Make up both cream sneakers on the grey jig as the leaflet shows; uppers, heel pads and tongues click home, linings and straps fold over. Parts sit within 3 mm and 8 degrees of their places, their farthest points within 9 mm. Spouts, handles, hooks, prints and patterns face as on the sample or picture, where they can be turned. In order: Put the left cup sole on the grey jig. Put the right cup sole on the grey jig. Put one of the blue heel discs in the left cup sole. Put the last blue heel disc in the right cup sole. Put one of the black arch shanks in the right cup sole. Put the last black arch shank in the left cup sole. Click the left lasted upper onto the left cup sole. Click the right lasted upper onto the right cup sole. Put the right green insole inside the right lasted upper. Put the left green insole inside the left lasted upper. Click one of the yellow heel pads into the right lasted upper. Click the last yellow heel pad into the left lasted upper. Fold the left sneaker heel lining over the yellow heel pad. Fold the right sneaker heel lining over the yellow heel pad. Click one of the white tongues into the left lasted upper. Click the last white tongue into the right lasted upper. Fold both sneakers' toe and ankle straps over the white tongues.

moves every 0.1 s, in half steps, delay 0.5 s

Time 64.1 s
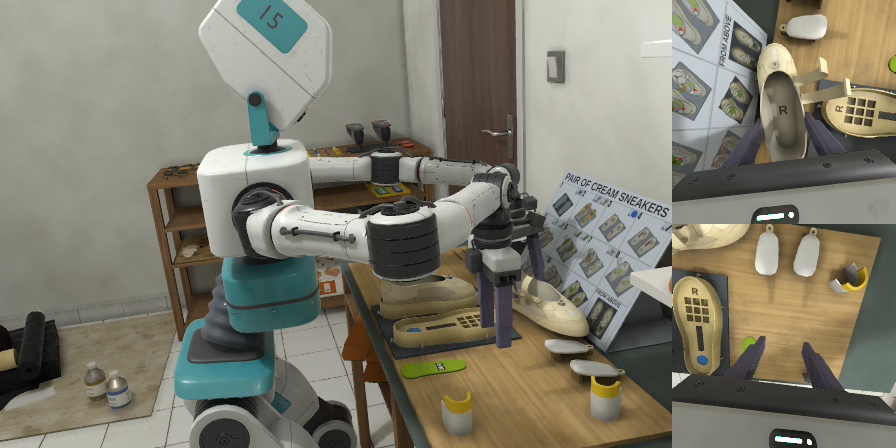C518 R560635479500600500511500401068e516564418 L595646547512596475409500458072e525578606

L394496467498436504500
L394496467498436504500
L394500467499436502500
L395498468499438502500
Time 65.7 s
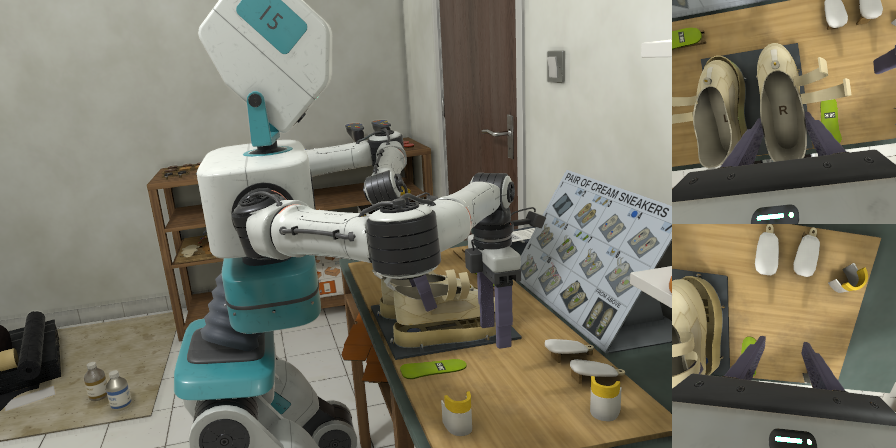C518 R560635479500600500511500401068e516564418 L535637529527596504513500401072e526566601

L499524502e500506496
L500516500
L500506500500500500510
L499502502500500500507
L500500500
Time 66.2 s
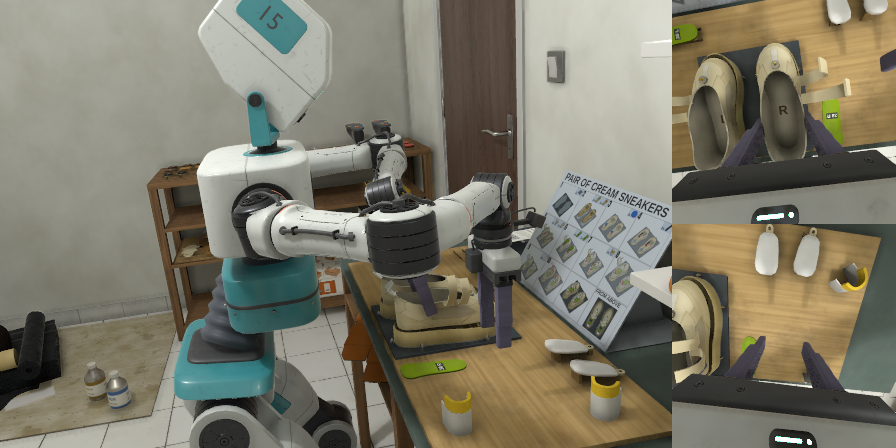C518 R560635479500600500511500401068e516564418 L536641529527596504513500401072e526568601

hold
L500498500
L500486500
L500472500
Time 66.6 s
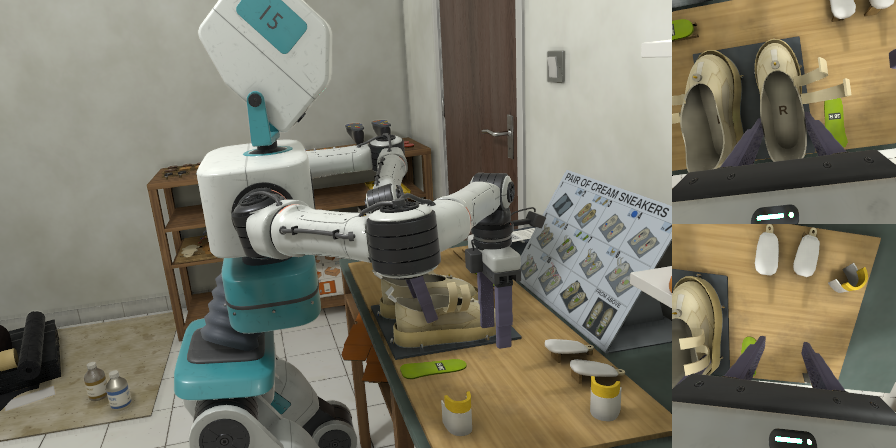C518 R560635479500600500511500401068e516564418 L535644529527596504514500401072e526569600

L500468500
L500470500
L504480502501498507500
L506488501499498515464
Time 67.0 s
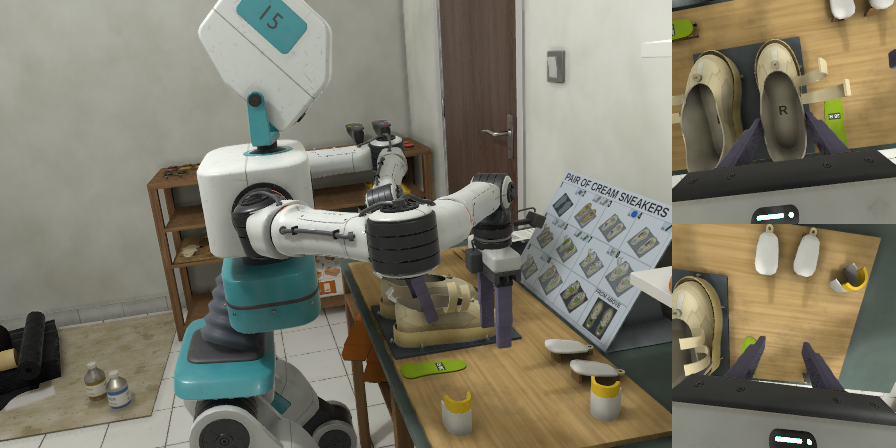C518 R560635479500600500511500401068e516564418 L535644529527596504513500401079e526569600

L509496500497500519500
L511500501497500519500
L515500501496500516500
L523500503496500516500
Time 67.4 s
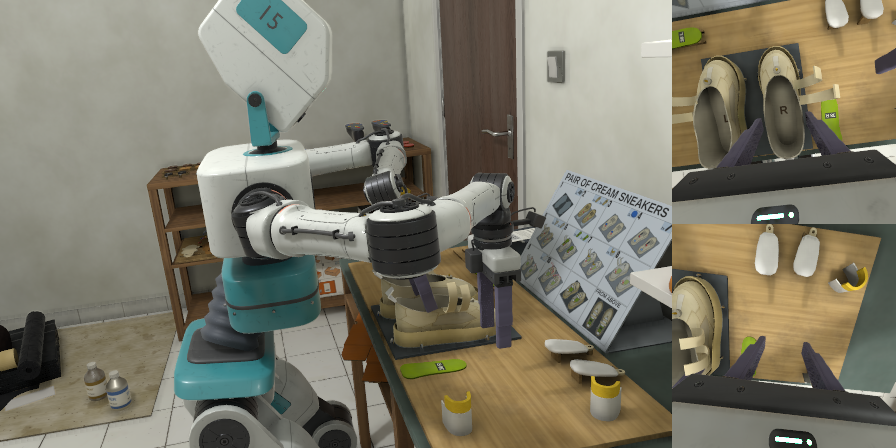C518 R560635479500600500511500401068e516564418 L535637529527596504513500401079e526566601

L533502505497500519500
L539502506498500517500
L540502504498500508500
L538504505499500502500
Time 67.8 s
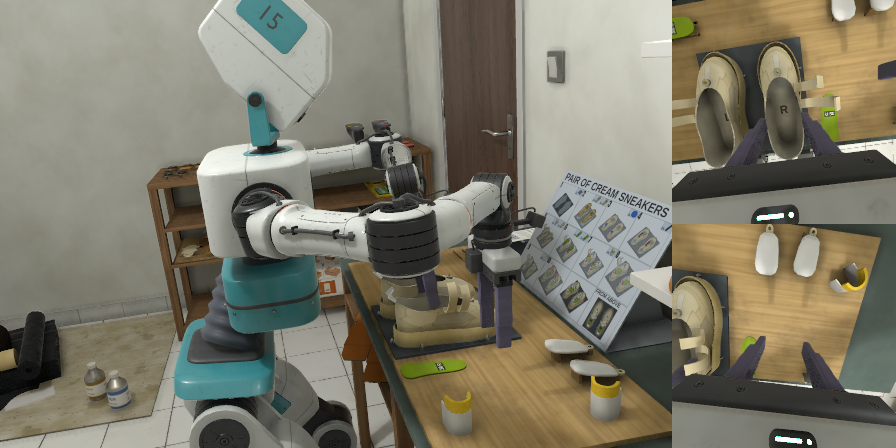C518 R560635479500600500511500401068e516564418 L538636529513599503514501401054e526567603

L525510504
L513514502
L504516500
L503518499e500500500
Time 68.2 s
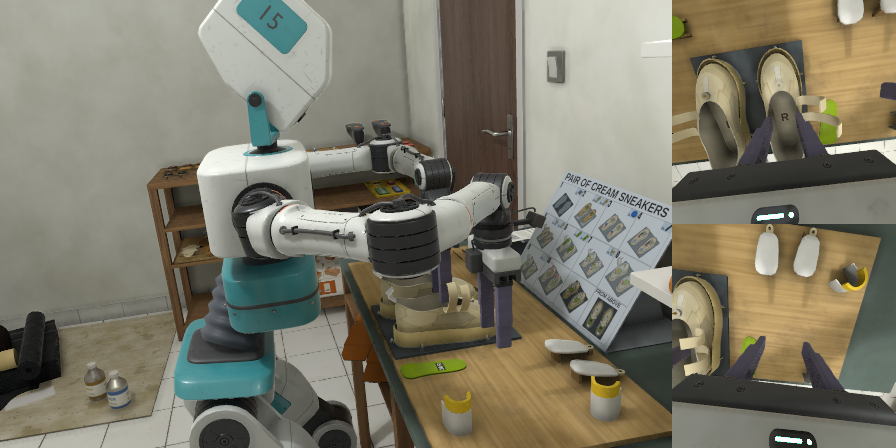C518 R560635479500600500511500401068e516564418 L545636531500600500514500401043e526570603

L503518499
L500524500
L502528501
L502534501
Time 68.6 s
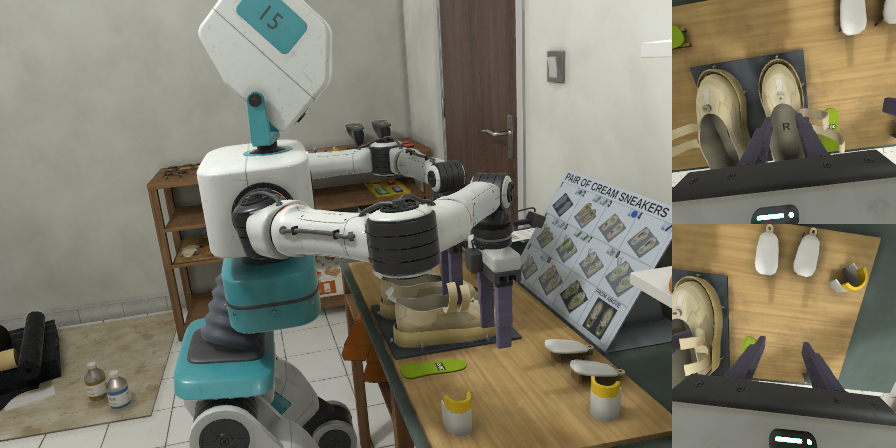C518 R560635479500600500511500401068e516564418 L550638531500600500514500401043e526571602

L502538501
L502540501
hold
hold
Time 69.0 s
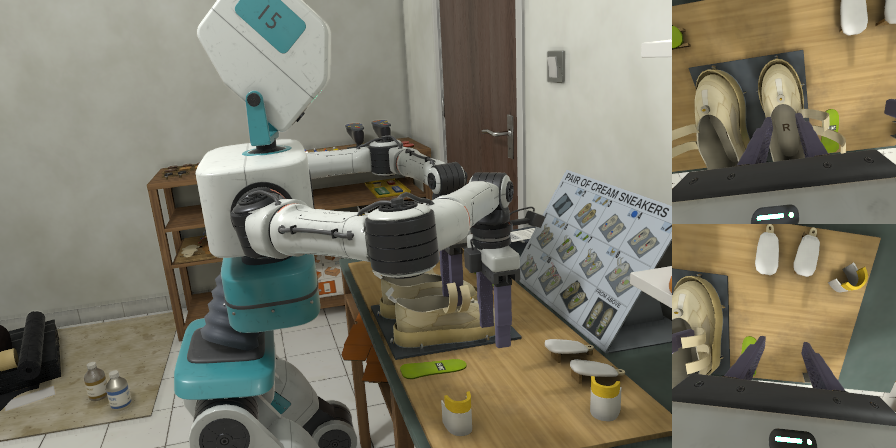C518 R559634479501600500511500401068e516563418 L550640531500600500514500401043e526571602

R481514511 L502514501
R457524523 L502488501501502498500
R444528528 L505454507499506497500
R436528530 L512430517499514497500
R435530532 L531456545501534498500
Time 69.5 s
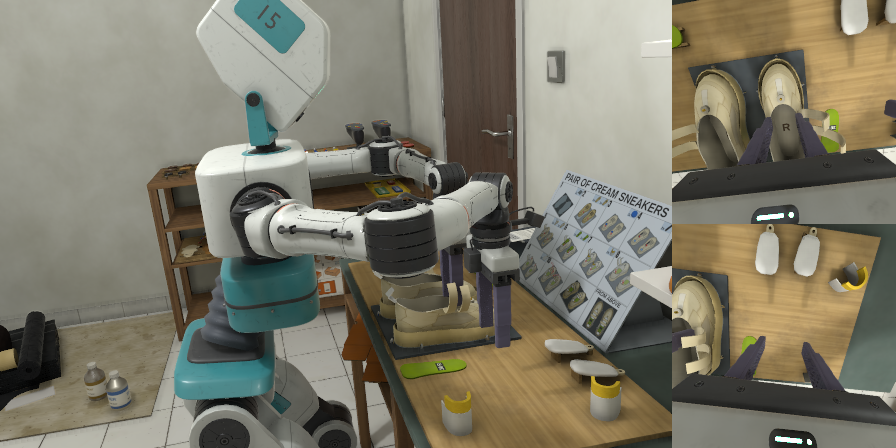C518 R559635479501600500511500401068e516564418 L550640531499600500514500401043e526571602

R437532531 L549496572500554500500
R437532531501500503500 L556518584499564502500
R437530531 L558524585500566500514e489506548
R437532531e520514519 L559526583501566498500
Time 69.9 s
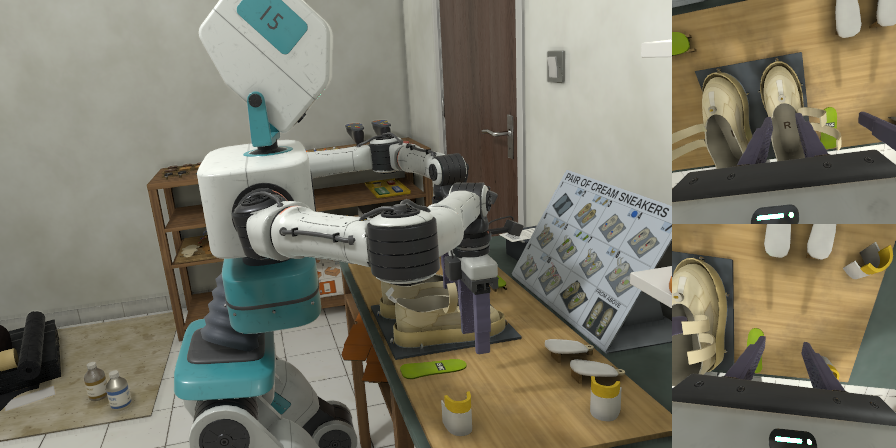C518 R549640484501600500511499401068e516565418 L551633532500600500510500401043e526569603

R438530529e521512521 L558526585502566501500
R446526527e521510521 L558530585502568501500
R462520519 L558532585501568498500
R481510511 L558534585501566498500
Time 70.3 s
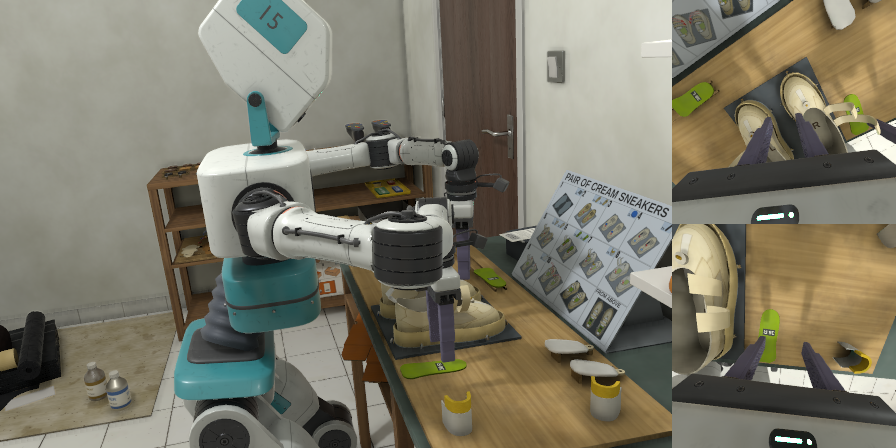C518 R535647491500600500510500401068e517568419 L561632548499600500470499405043e525568612

R494504504 L555542581501564498500
L551546572501558498500
R500500500 L543546562501550498500
L530536542501536498500
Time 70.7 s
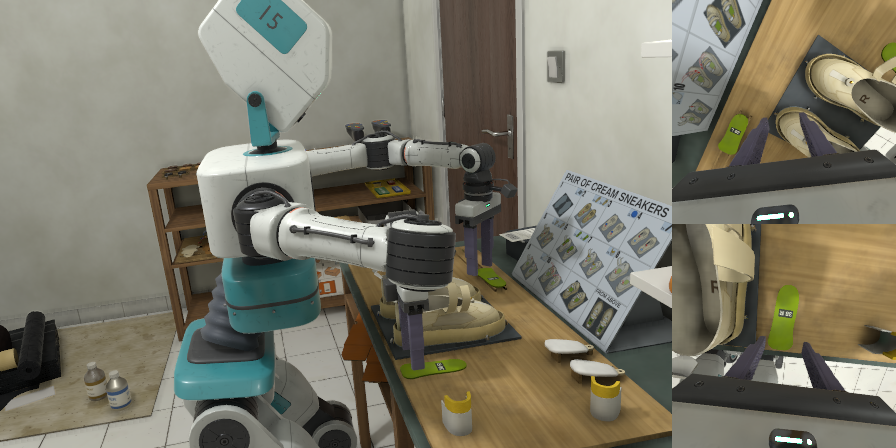C518 R523653497500600500511500401068e522571423 L575638567499600500427499432057e522570619

L521522526503522499500
L512510513503512499500
hold
hold
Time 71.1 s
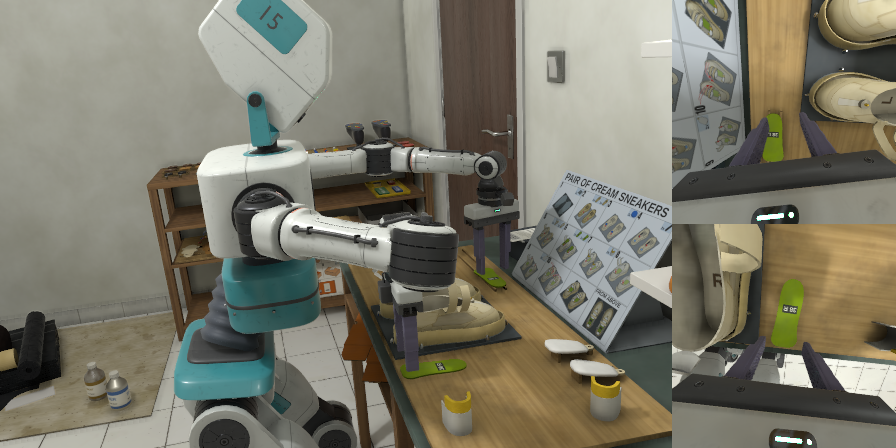C518 R521654498500600500511500401068e523572425 L586647584499600500404499472057e522575621

hold
R500516500
R498530499
R498532499
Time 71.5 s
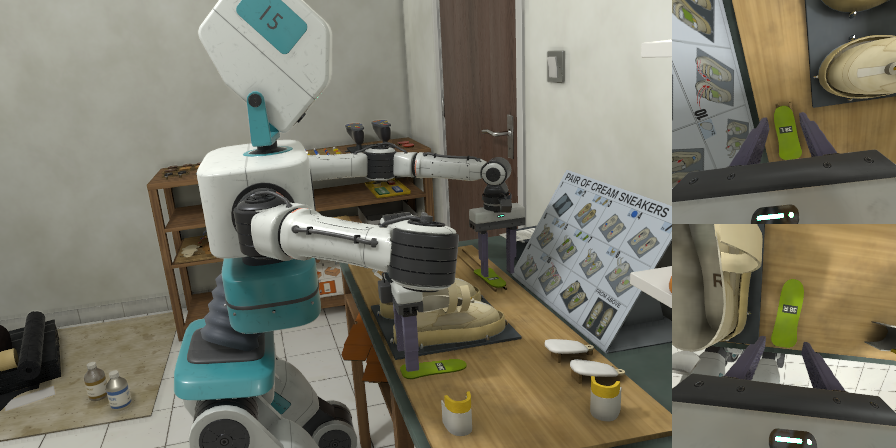C518 R521654498500600500511500401068e523572425 L590652590499600501401499487057e522578619

R500526500
R500516500
R500506500
R500502500
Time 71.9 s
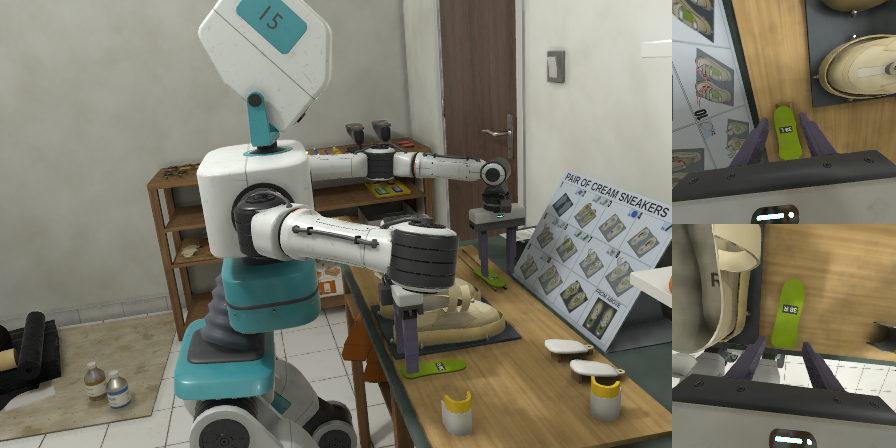C518 R521656498500600500511500401068e523572425 L590652589500600502401500487057e522578619

R500502500500500500481
hold
hold
hold
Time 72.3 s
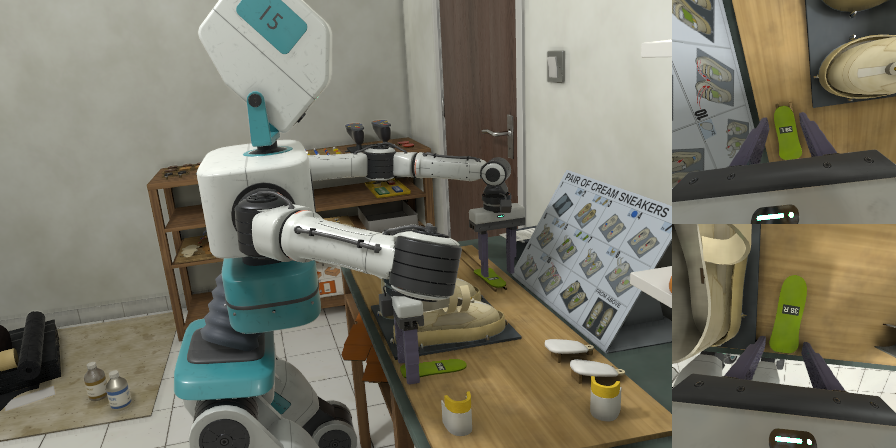C518 R521661498500600500511500401068e523576425 L590652589500600502401500486057e522578619

hold
hold
R500500500500500500497
hold
hold
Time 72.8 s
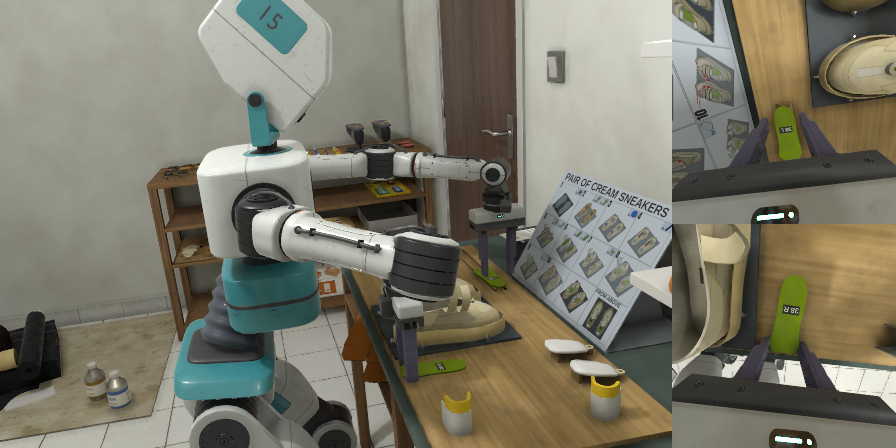C518 R521661498500600500511500401052e523576425 L590652589500600502401500486057e522578619

hold
hold
R500472500
R500442500
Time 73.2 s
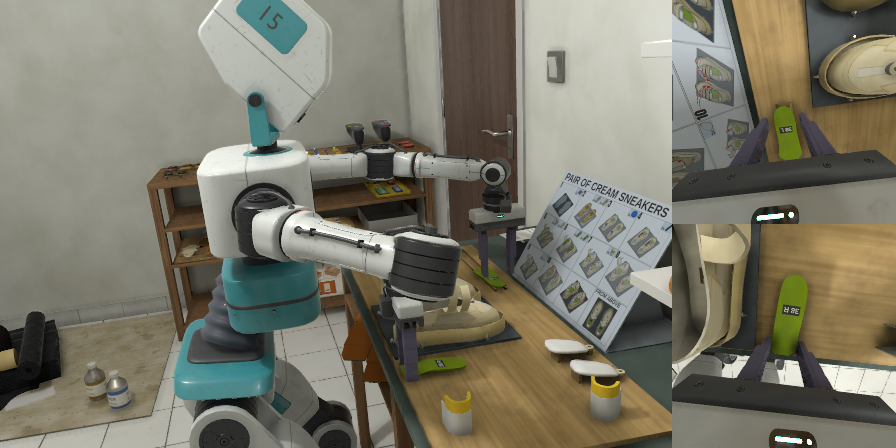C518 R521661498500600500511500401048e523576425 L590652589500600502401500486057e522578619

R500426500
R500424500
R500422500
R500422500
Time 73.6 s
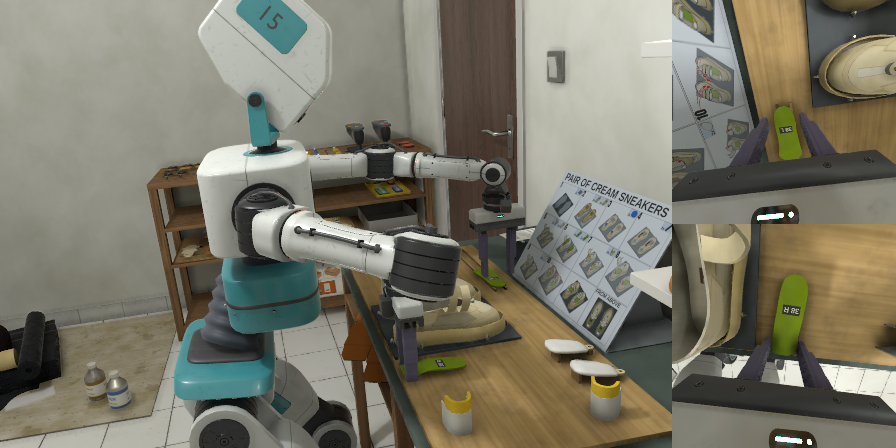C518 R521661498500600500511500401048e523576425 L590652589500600502401500486057e522578619

R500422500e494456499
R500424500499502502500
R503426504499510502500
R505432507500520504500
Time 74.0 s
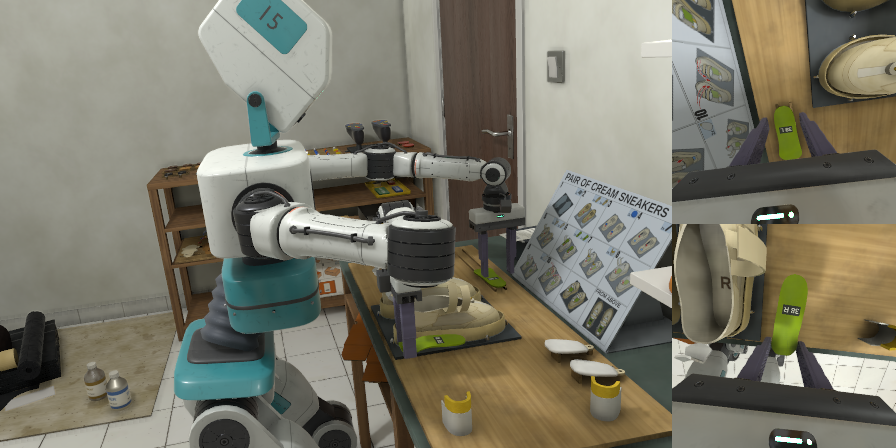C518 R521646498500600500511500401048e522569424 L590652589500600502401500486057e522578619

R508454515500540509500
R510478521501558512500e508482515
R513490524503564513500
R514490525504564513500
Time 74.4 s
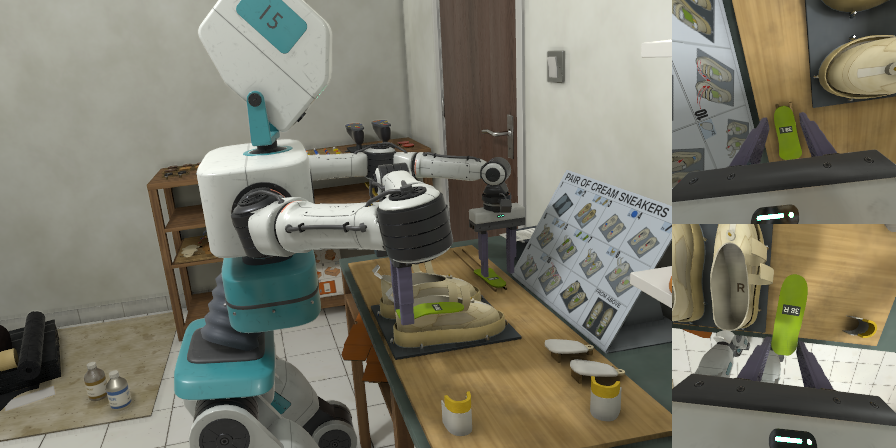C518 R521628498500600500510500401048e520560423 L590652589500600502401500486057e522578619

R514490525507564513500
R513490527508564511500
R515490528509564509500e493492496
R518490527510564507500
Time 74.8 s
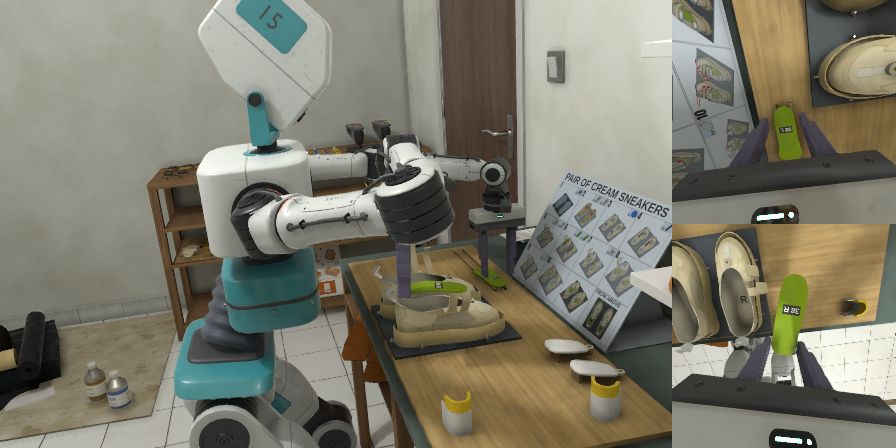C518 R522617501494600501481500402048e521554426 L590652589500600502401500487057e522578619

R518490527510566507500
R520490528513566506500
R521490529513564504500
R521488526513564502500
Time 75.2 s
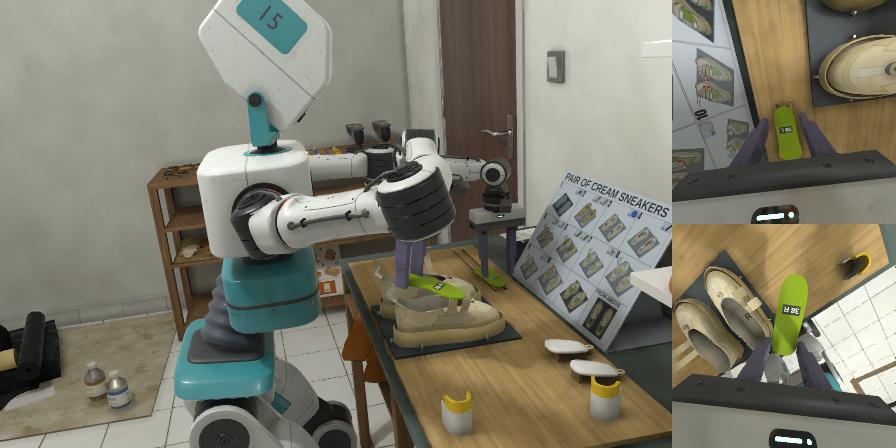C518 R525615507487599511436500423048e522554426 L590652589500600502401500486057e522578619

R521490526513564500500e486486493
R522490527513564500500
R523490525513564497500
R524492523513566496500
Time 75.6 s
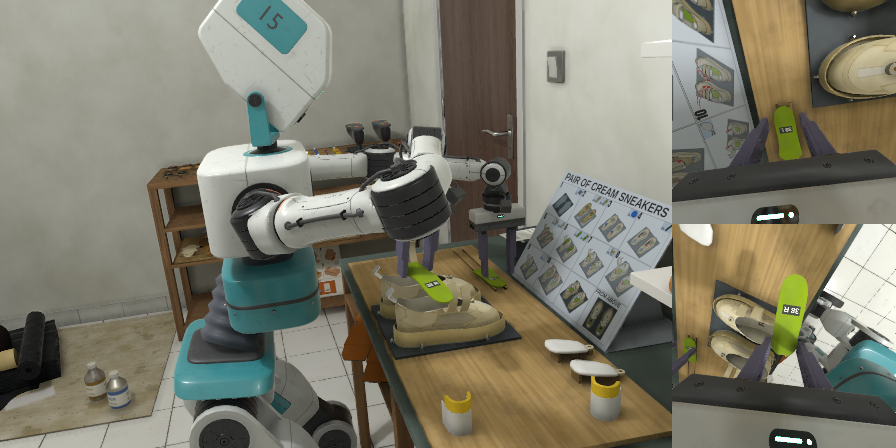C518 R530613513490597524407500464048e519553424 L590652589500600502401500486057e522578619

R525492521513566496500
R525490521512564495500
R525490521511564492500
R524492519509566491500e522454554
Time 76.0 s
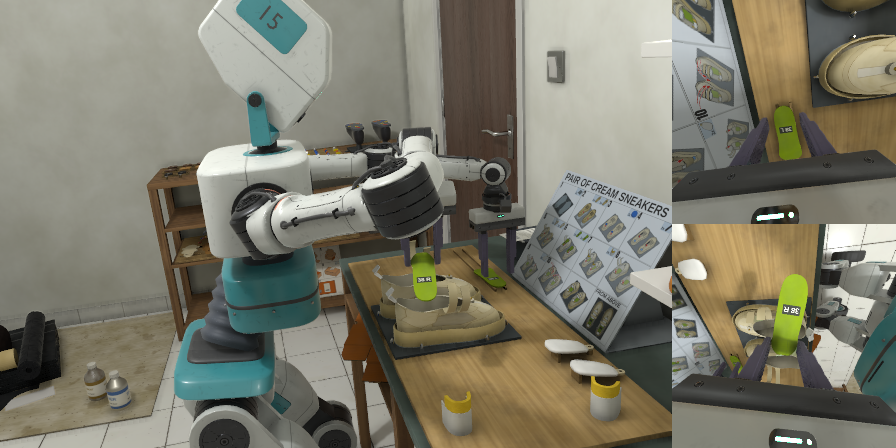C518 R534610519505594535401500513048e517551422 L590652589500600502401500486057e522578619

R523490516507566490500
R524494514508566488500
R522514513506562487500
R519534512504554491500
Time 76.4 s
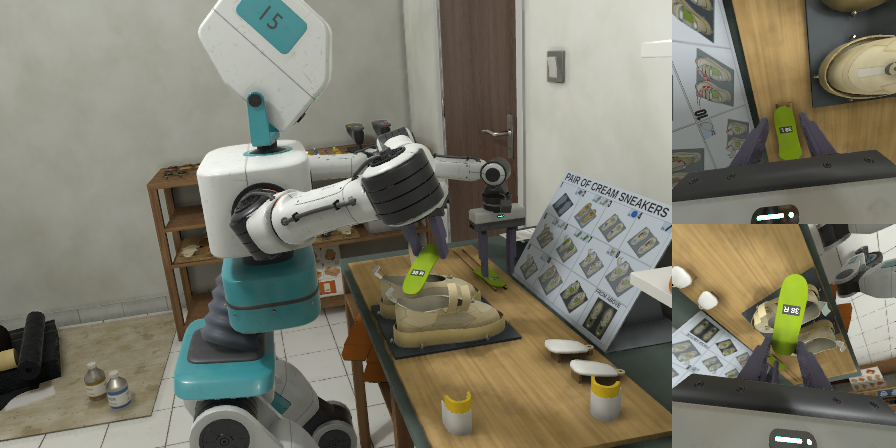C518 R540608525526589536419500559048e518547425 L590652589500600502401500486057e522578619

R512542508503536495500
R505540503502518496500e518504545
R501524498501508498500e508502520
hold
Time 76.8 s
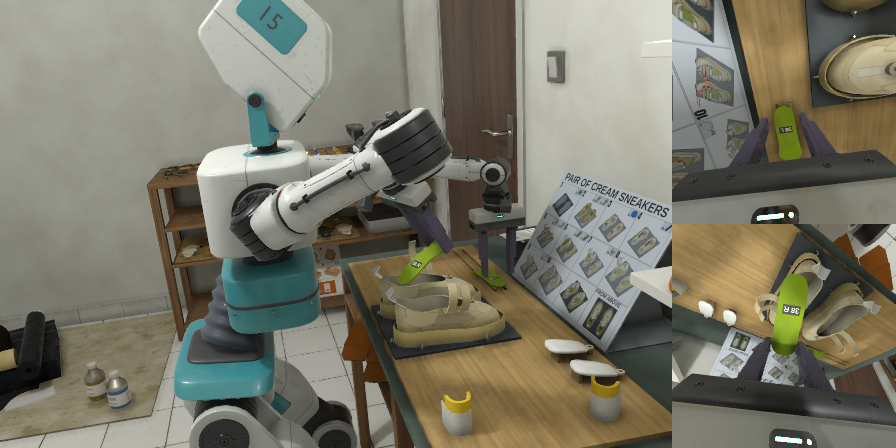C518 R545607528549584522458500591048e524537440 L590652589500600502401500486057e522578619

R500500500
hold
R500504500 L500502500
R498524499503498499500 L500514500
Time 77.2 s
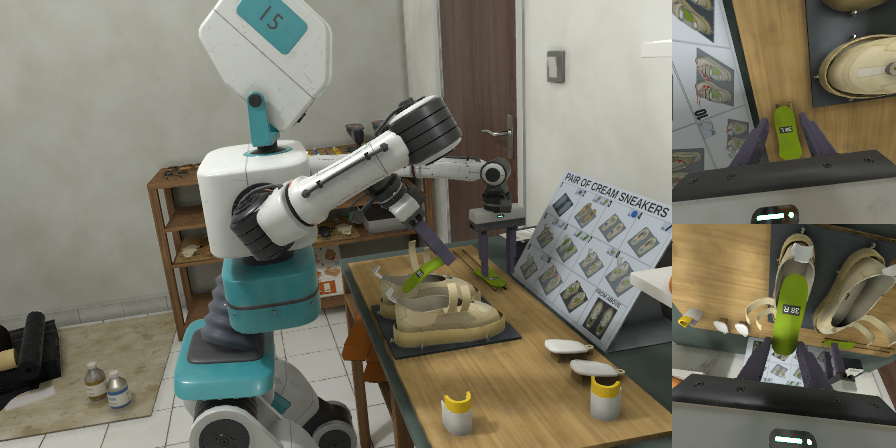C518 R548614530557582509484500599048e530536457 L590652589500600502401500486057e522578619

R496544500504498500500 L502528501
R494556499 L502532501
R493560501 L500526500
R493556501e516528521 L500516500
R492548498 L500508500
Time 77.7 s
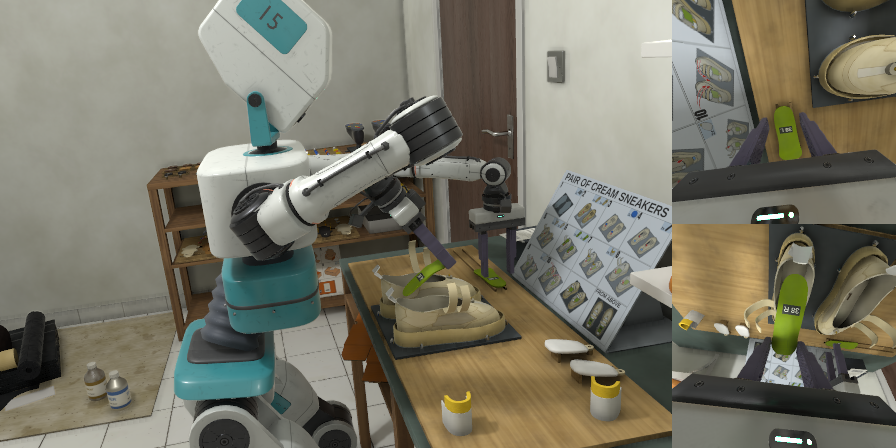C518 R548616530558581508486500599048e531536457 L590652589500600502401500486057e522578619

R490534497
R489522499
R493512501
R496506498
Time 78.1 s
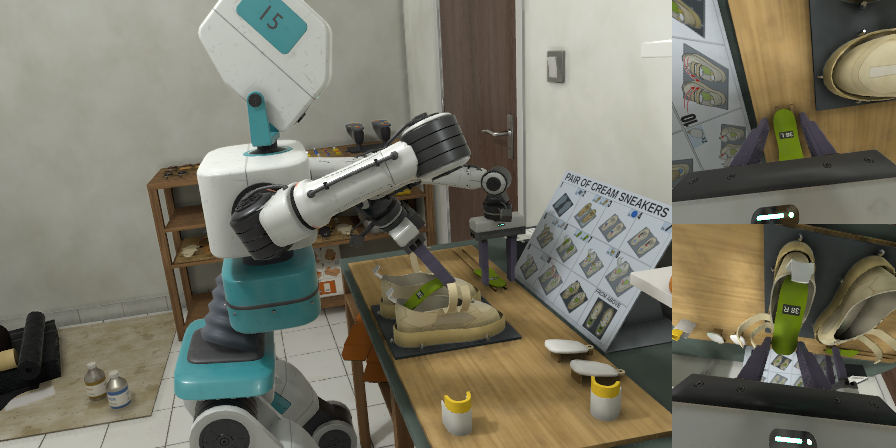C518 R547628530558581510486498599048e535543460 L590658589499600501401500487057e522581618

hold
hold
R500500500500500500511 L502500501498500499483
hold
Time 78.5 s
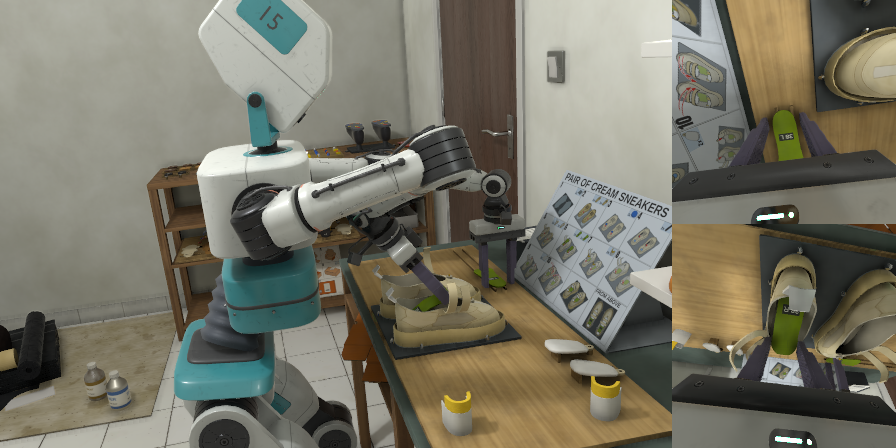C518 R545636530558581510485498599048e537548463 L590659589500600502401500487057e522582618

hold
L498500499
hold
hold
